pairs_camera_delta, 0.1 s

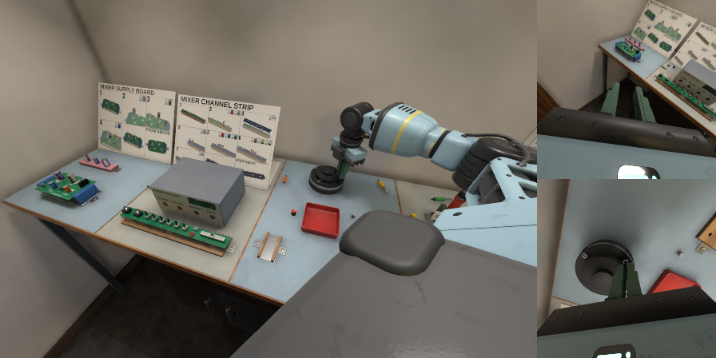R 253 -17 722, 1 77 64, 37 59 -72, 4. L -566 180 208, -29 -24 93, 95 -20 24, 25. Base. Head -40 40. Camera 534, 0 -77 -64

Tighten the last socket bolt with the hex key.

R: position x=+1 y=+0 z=-1 rotation rx=+0.0 ry=-20.3 rz=-17.0 grip=-4 | L: position x=+0 y=+0 z=+0 | head pan=+0.2 tilt=+0.0
